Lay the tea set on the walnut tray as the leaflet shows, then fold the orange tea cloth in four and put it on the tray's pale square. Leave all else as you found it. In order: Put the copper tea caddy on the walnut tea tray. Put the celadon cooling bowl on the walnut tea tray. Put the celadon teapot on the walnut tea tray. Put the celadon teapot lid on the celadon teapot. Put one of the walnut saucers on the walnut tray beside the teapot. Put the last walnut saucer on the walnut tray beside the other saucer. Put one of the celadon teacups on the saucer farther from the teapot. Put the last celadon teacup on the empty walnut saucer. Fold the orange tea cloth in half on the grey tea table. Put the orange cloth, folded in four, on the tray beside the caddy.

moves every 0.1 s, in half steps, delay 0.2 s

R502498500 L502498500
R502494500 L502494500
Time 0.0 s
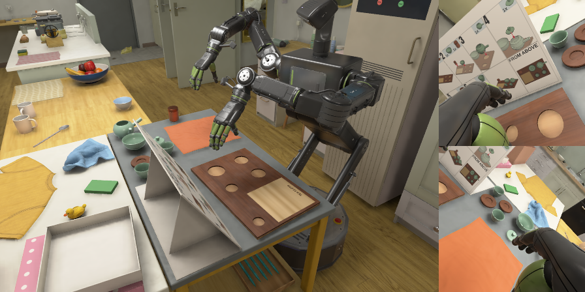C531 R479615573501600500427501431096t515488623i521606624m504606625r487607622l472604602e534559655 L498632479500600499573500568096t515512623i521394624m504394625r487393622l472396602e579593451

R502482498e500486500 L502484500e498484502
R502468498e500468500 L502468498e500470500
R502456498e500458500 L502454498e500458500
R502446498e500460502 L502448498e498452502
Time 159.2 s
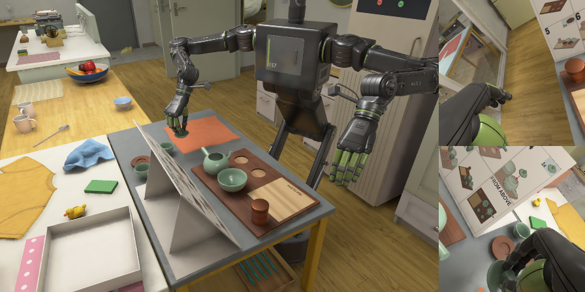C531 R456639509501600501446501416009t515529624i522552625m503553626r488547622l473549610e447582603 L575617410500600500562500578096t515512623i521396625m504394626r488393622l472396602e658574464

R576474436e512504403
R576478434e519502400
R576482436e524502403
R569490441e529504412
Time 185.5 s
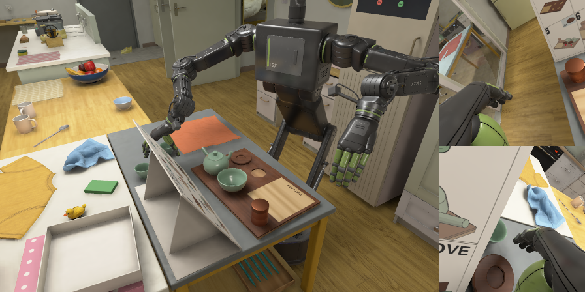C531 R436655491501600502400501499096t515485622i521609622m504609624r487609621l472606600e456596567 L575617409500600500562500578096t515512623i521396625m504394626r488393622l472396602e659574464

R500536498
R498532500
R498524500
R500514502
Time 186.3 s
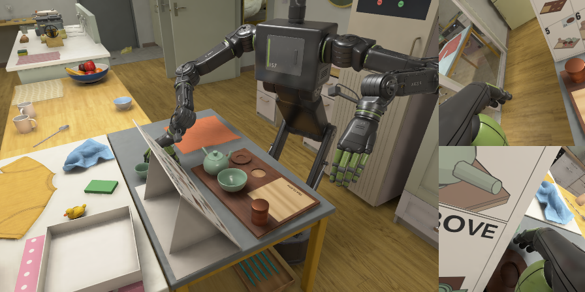C531 R436666490500600501400500499096t515485622i521609622m504609624r487609621l472606600e459601565 L575617409500600500562500578096t515512623i521396625m504394626r488393622l472396602e659574464

hold
R500496502498500500500
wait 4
Rt500510502i500492503m500490501r500489501l500493505
Rt500512503i500490503m500489502r500487501l500492505
Rt500510502i500490502m500490501r500487501
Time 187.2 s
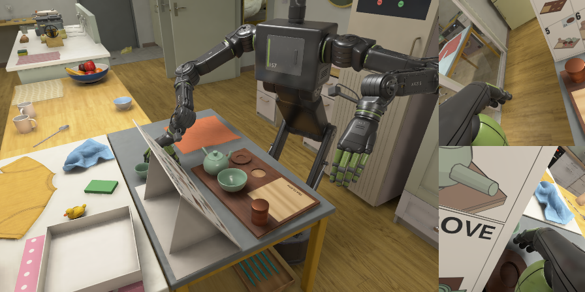C531 R436666490500600501400500499096t515486622i521608622m504609624r487609621l472606600e459601566 L575617409500600500562500578096t515512623i521396625m504394626r488393622l472396602e659574464

Rt500504501i500489501m500487501r500488500l500495503
Rt500511500i500487500m500488500r500489500l500498501
Rt500512500i500488500m500488500r500496500
Rt500502501i500501500m500501500r500499500l500493503
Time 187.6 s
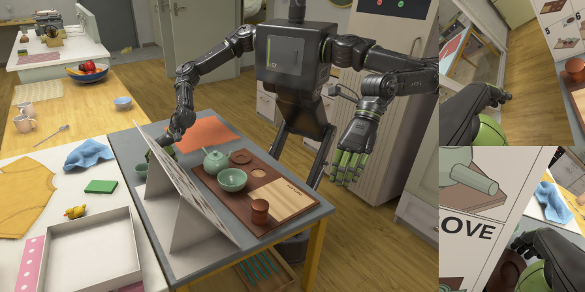C531 R436666490500600501400500499082t515497624i521594625m504593625r487591622l472598606e459601566 L575617409500600500562500578096t515512623i521396625m504394626r488393622l472396602e659574464

Rt500506502i500501501m500500499
Rt500510502i500499501m500499500
Rt500509501
Ri500496500
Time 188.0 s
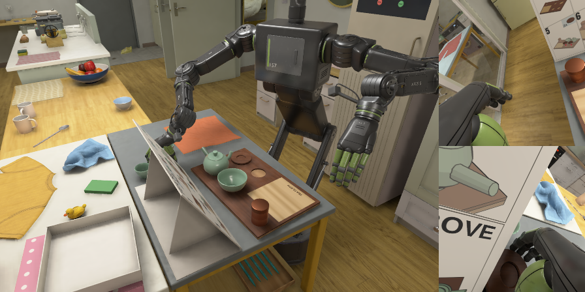C531 R436666490500600501400500499080t515498625i521593626m504593625r487588622l472591609e459601566 L575617409500600500562500578096t515512623i521396625m504394626r488393622l472396602e659574464

Rm500496500
hold
hold
hold
hold
R499500504
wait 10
Rt499507501m501497500
hold
R500486502
R502466502
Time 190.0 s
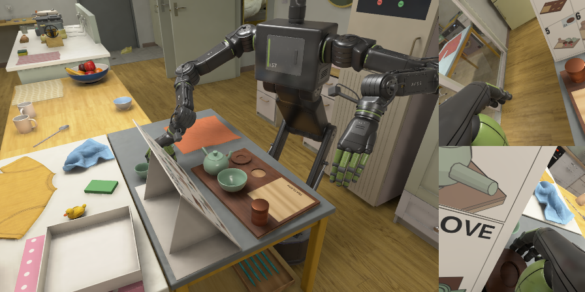C531 R436666490500600501400500499079t516499625i521592626m504593625r487588622l472590609e459601566 L575617409500600500562500578096t515512623i521396625m504394626r488393622l472396602e659574464

R508438503
R519416507500496500500e482464509
R540412515500490500500e479460517
R565422523500484500500
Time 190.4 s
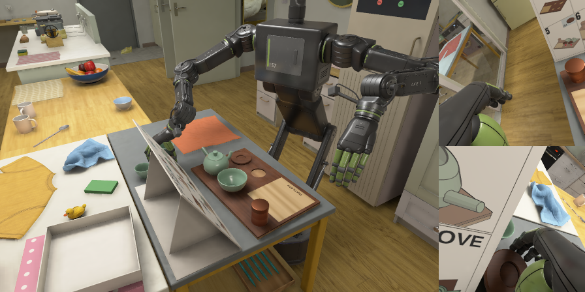C531 R437660490500600501400500499079t515499625i521592626m504593625r487588622l472590609e457599567 L575617409500600500562500578096t515512623i521396625m504394626r488393622l472396602e658574464

R584444530500482500500
R596464534500478500500
R604482534500476500500
R606492532500476498500e502506498
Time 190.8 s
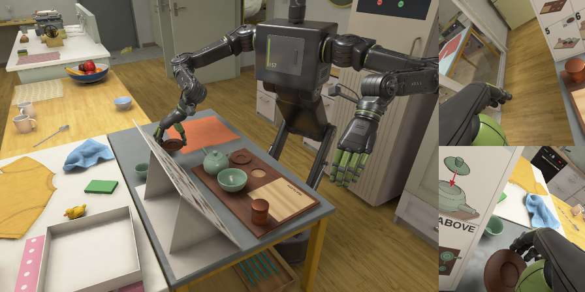C531 R452643495499600500401499487079t515499625i521592626m504593626r487588622l472590609e453593572 L575617409500600500562500578096t515512623i521396625m504394626r488393622l472396602e659574464

R610494523500476498500e509508481
R611494513500474500500e516512466
R612494499500474500500e523508449
R610496484500472498500e526482431
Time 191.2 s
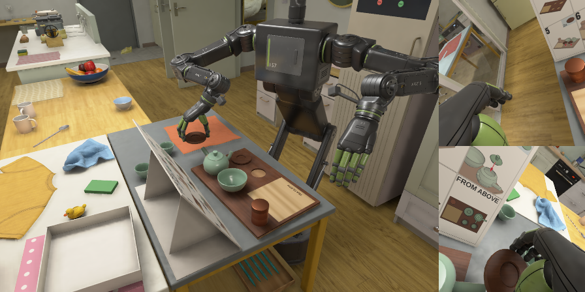C531 R472641500499600500404499471079t515499625i521592626m504593626r487588622l472590609e454594571 L575617410500600500562500578096t515512623i521396625m504394626r488393622l472396602e658574464

R605494469500472498500e530458418
R600494458500474498500t501507501m499496500e539452411
R594494449500476498500e548468417
R591494440500476500500e555486424
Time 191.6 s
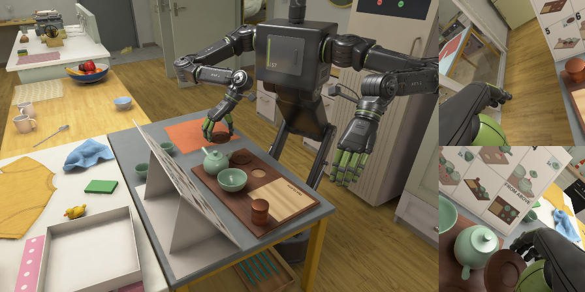C531 R496640497499600500412499452079t515499625i521592626m504593626r487588622l472590609e459591557 L575617409500600500562500578096t515512623i521396625m504394626r488393622l472396602e658574464

R588500438500476500500e562498431
R586510437498476500500e565502438
R574528446498480498500
R558550457498484498500
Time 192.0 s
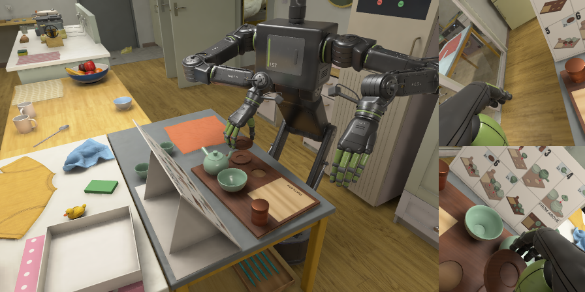C531 R516640484499600500422499437078t516499625i521592626m503593626r487588622l472590609e471586540 L575617409500600500562500578096t515512623i521396625m504394626r488393622l472396602e658574464

R535556475498490500500
R513548492e520538499
R502530500e509532506
Re504514503
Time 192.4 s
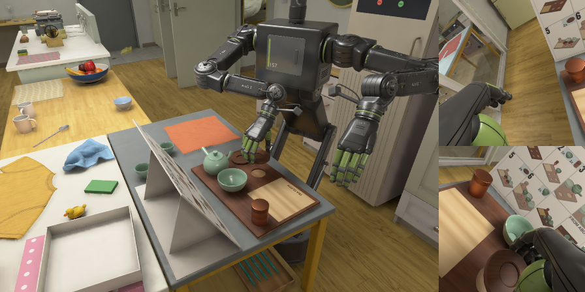C531 R529650474499600500430499428078t516499625i521592626m503593626r487588622l472590609e482593533 L575617409500600500562500578096t515512623i521396625m504394626r488393622l472396602e658574464

Rt499506500m501497500
hold
hold
hold
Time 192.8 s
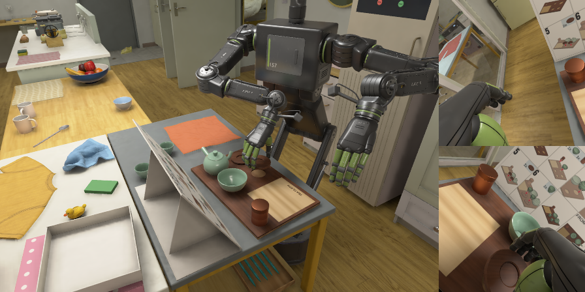C531 R529653474500600499430499428078t516499625i521592626m504593626r487588622l472590609e483595534 L575617410500600500562500578096t515512623i521396625m504394626r488393622l472396602e658574464

hold
R499514504495500503500t500508501m500496500r500499500l500499500
R499530504490500509500
R501534504488500508500
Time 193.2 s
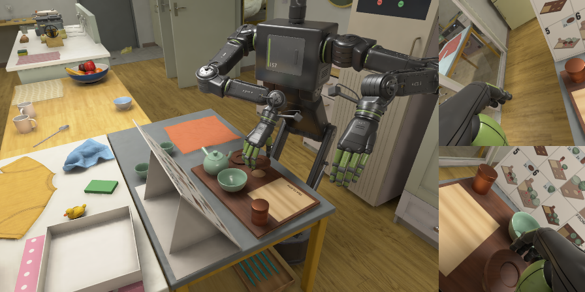C531 R529653474499600499430499428079t515499625i521592626m504593626r487588622l472590609e483595534 L575617409500600500562500578096t515512623i521396625m504394626r488393622l472396602e658574464

R499528504488500508500
R499524504
R499518504
R503510507
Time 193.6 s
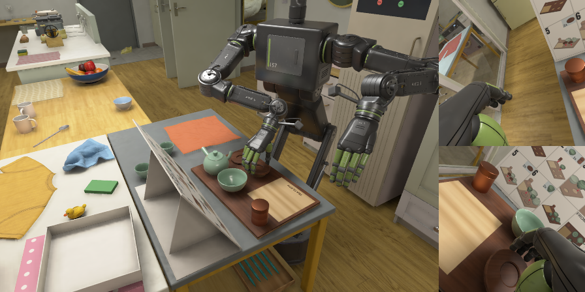C531 R529661474493599491431489429078t515499625i521592626m504593626r487588622l472589609e485600534 L575617409500600500562500578096t515512623i521396625m504394626r488393622l472396602e658574464

R507504509
R505500507503500494500e501516508
R500500502508500491500e496518512
R496502499510498491500t500507501i499495501m500495500
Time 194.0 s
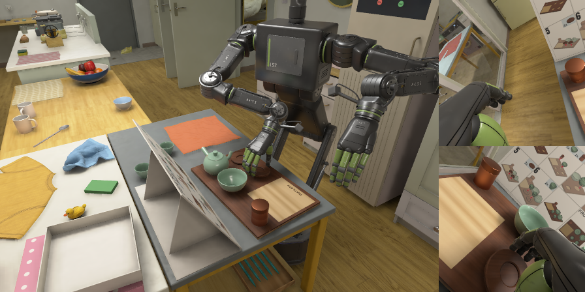C531 R530663475493599491431489429078t515499625i521592626m504593626r487588622l472589609e485601535 L575617409500600500562500578096t515512623i521396625m504394626r488393622l472396602e658574464

R496500497507498493500
R496498499503500494500
R498498502
hold
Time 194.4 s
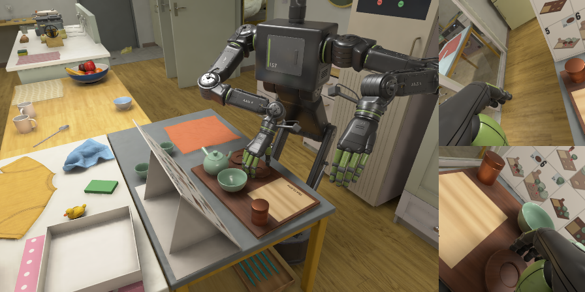C531 R529664474500600497431498428078t515499625i521591626m504593626r487588622l472589609e484603536 L575617409500600500562500578096t515512623i521396625m504394626r488393622l472396602e658574464

Ri500497500
hold
hold
hold
hold
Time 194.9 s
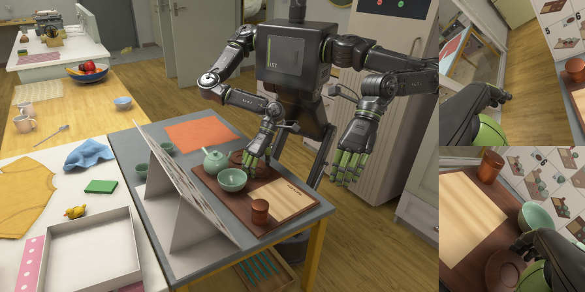C531 R529664474500600497431498428078t515499625i521591626m504592626r487588622l472589609e484603537 L575617409500600500562500578096t515512623i521396625m504394626r488393622l472396602e658574464

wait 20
R500496502t500504500i500498500m500498500
Rt500501500i500499500m500499500
R500494502t500498500i500502500m500502500r500502500l500502500
R500490502t500496500i500505500m500505500r500505500l500504499
R500474502t500494500i500509500m500510500r500512500l500510496
R499456504i500508500r500511500l500511495
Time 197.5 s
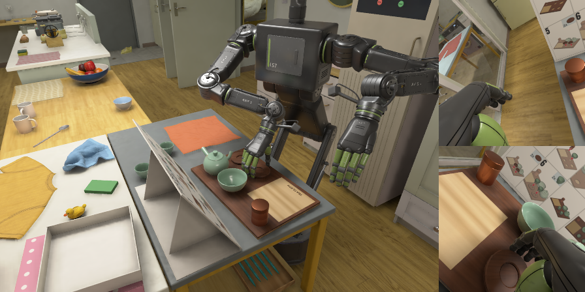C531 R529663474500600497431498428081t515497625i521592626m504594626r487589622l472591609e484603537 L575617409500600500562500578096t515512623i521396625m504394626r488393622l472396602e658574464

R492432509r500509500l500508496
R481414517502500500500i500501500
R462414532m500500499e457454513
R444426545e442456531
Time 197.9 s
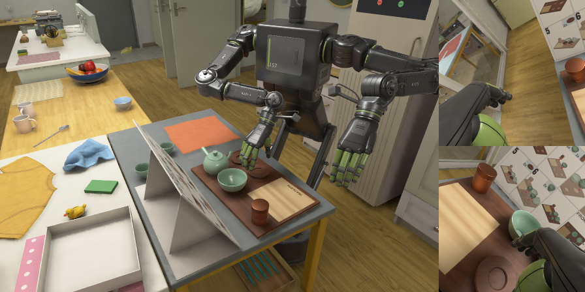C531 R528652475500600497431498428096t515491624i521601626m504603626r487602622l472601604e482600536 L575617409500600500562500578096t515512623i521396625m504394626r488393622l472396602e658574464

R427450559i500501500e432470553
R418474565e429482571
R413490569e431486584
R413498569e438488591
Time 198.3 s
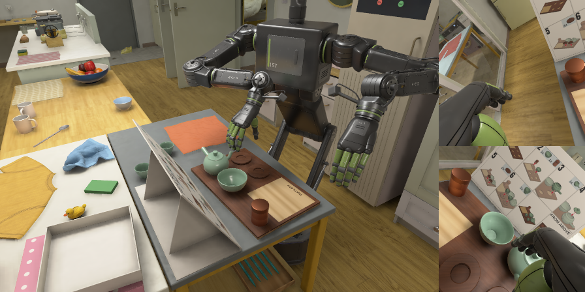C531 R515639485500600498431499428096t515491624i521602626m504602625r487602622l472602604e469591544 L575617409500600500562500578096t515512623i521396625m504394626r488393622l472396602e658574464

R412502564502500500500e443486598
R409502560e450482603
R403502549
R398502538
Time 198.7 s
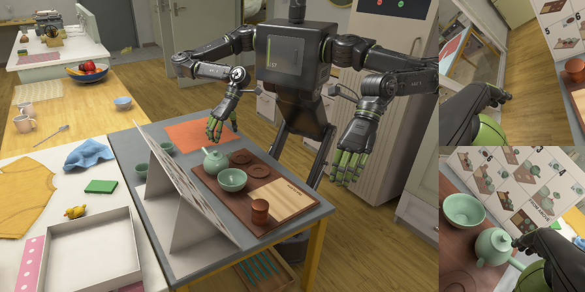C531 R496639499500600499431499428096t515491624i521601626m504602625r487602622l472602604e455588564 L575617410500600500562500578096t515512623i521396625m504394626r488393622l472396602e658574464

R395502521
R391502506502500500500
R392502490e493480541
R395502474e495480519
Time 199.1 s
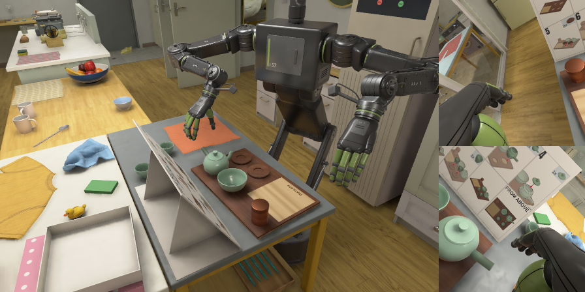C531 R474639505501600499431500428096t515491624i521601626m504602625r487602622l472602604e448585586 L575617410500600500562500578096t515512623i521396625m504394626r488393622l472396602e658574464

R399502461
R405500452
R408500442500500502500
R411500438
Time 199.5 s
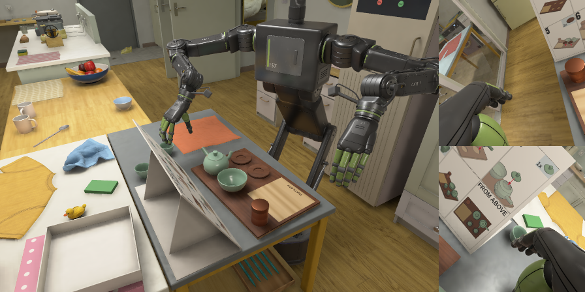C531 R449640497501600500431501428096t515491624i521601626m504602625r487602622l472602604e447581590 L575617409500600500562500578096t515512623i521396625m504394626r488393622l472396602e658575464

R413504439
R415510439e513500433
R422524444
R437534455500502502500
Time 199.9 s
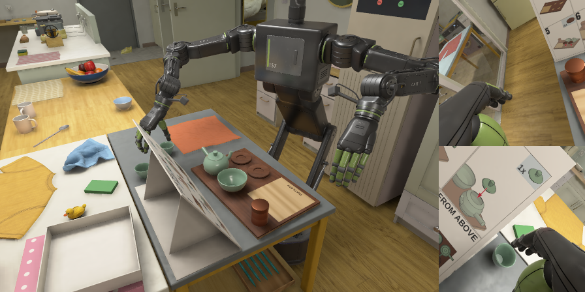C531 R432642486501600501431501428096t515491624i521601626m504602625r487602622l472602604e448582582 L575617409500600500562500578096t515512623i521396625m504394626r488393622l472396602e658575464

R464540474
R484536489
R498522500
hold
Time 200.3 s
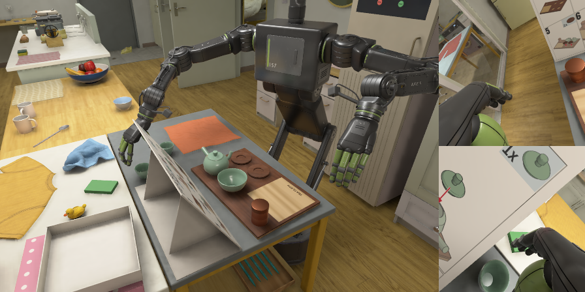C531 R420649477500600501430501428096t515491624i521601626m504602625r487602622l472602604e452584569 L575617409500600500562500578096t515512623i521396625m504394626r488393622l472396602e659574464

hold
hold
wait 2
R500498502
hold
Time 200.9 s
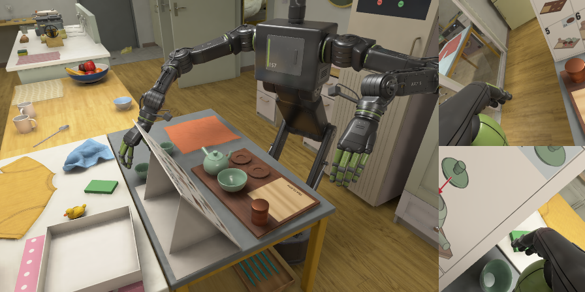C531 R420651477500600501430501428096t515491624i521601626m504602625r487602622l472602604e453586568 L575617409500600500562500578096t515512623i521396625m504394626r488393622l472396602e659574464

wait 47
R502500502
R502512502
R502526500
R500536500500500498500
R502540500
R502534500
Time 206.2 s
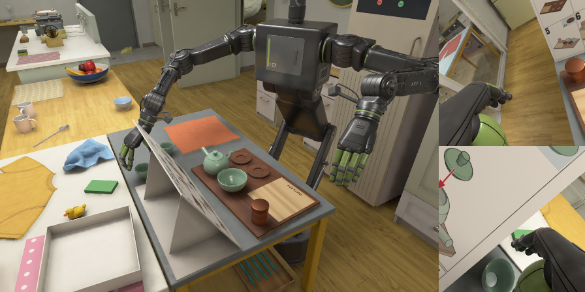C531 R420655477500600501430501428096t515491624i521601626m504602625r487602622l472602604e454589567 L575617409500600500562500578096t515512623i521396625m504394626r488393622l472396602e659574464

R502526502
R500512502
hold
R500498502
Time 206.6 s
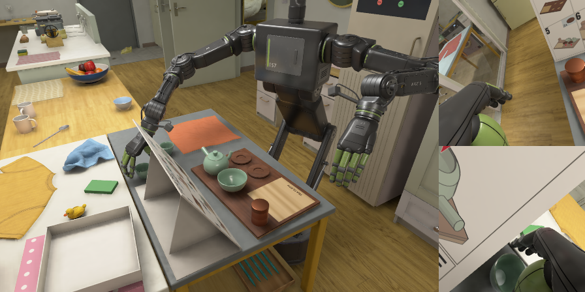C531 R420661476501600501430501428096t515491624i521601626m504602625r487602622l472602604e455592565 L575617409500600500562500578096t515512623i521396625m504394626r488393622l472396602e659574464

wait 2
Rt500505501i500499500m500494501r500496500
Rt500513500i500491499m500487500r500489500l500495503
R502498502i500492499r500489500
Rt500510500i500493499m500488500r500489500
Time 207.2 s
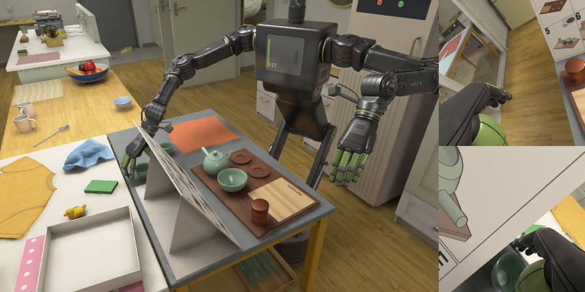C531 R420662476501600501430501428094t515492624i521600626m504601625r487602622l472602604e455592565 L575617409500600500562500578096t515512623i521396625m504394626r488393622l472396602e659574464

Rt500511500i500491499m500488500r500489500l501492503
Rt500513500i500488500m500488500r500489500l501491503
Rt500511500i500489500m500488500r500489500l500492502
Rt500510500i500488500m500495500r500489500l500485501
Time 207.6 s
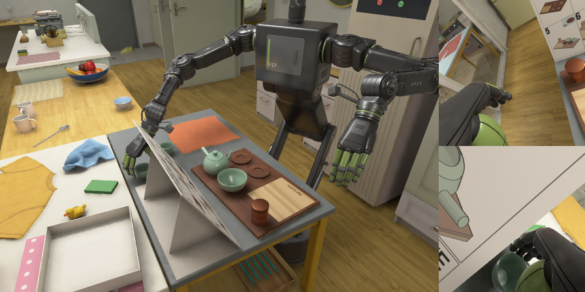C531 R420662476501600501430501428065t515507625i521589626m504585625r487587622l472596607e455592565 L575617409500600500562500578096t515512623i521396625m504394626r488393622l472396602e659574464

Rt500503500i500499500m500499500r500496500l500489500
Rt500511499i500498500m501497499
Rt501519496i500494499m501495498
Rt501518497
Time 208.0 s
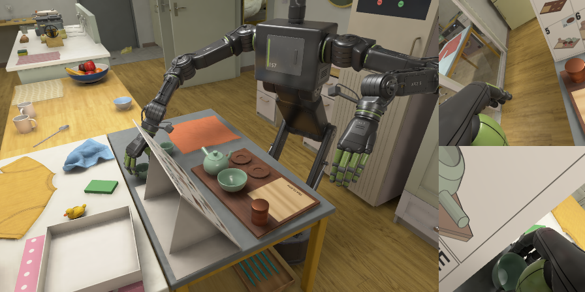C531 R420662476501600501430501428050t515513625i521578626m504579626r487574622l473579609e455592565 L575617409500600500562500578096t515512623i521396625m504394626r488393622l472396602e659574464

Rt500519496i500488498m500489498r500496500l500496500
Rm500488498
hold
Rt500519497
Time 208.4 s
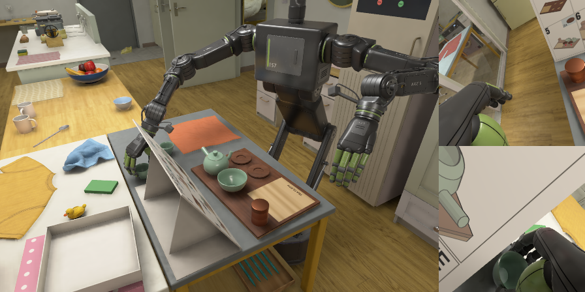C531 R420662476501600501430501428048t516517624i521579625m504580625r487575622l473577609e455592565 L575617409500600500562500578096t515512623i521396625m504394626r488393622l472396602e659574464

hold
hold
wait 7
R501476504
R505454507
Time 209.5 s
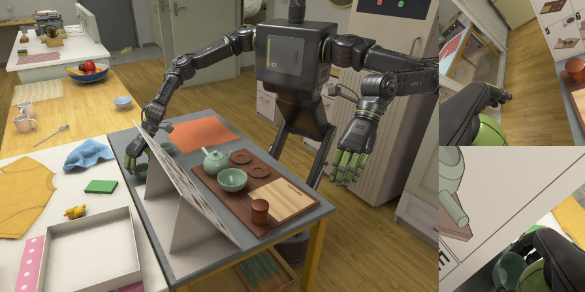C531 R420662476501600501430501428048t515515624i521578625m504579625r487572622l473574609e455592565 L575617409500600500562500578096t515512623i521396625m504394626r488393622l472396602e659574464

R522432516498498500500e479464531
R544424530500496500500e474458548
R565434545500494500500e474466558
R580452556500494498500e479478563
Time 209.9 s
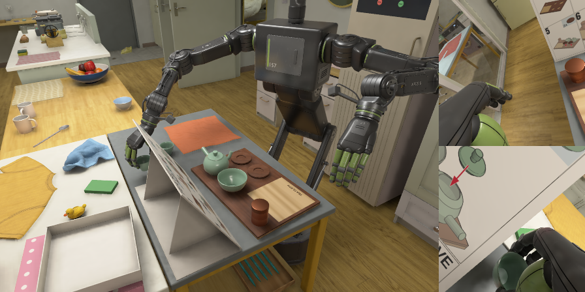C531 R423652478501600500431501428048t515515624i521578625m504579625r487572622l473574609e453588569 L575617409500600500562500578096t515512623i521396625m504394626r488393622l472396602e659574464

R589468560500494498500e486488560
R596476559500492498500e490488549
R601482549500492498500
R605482538502492498500
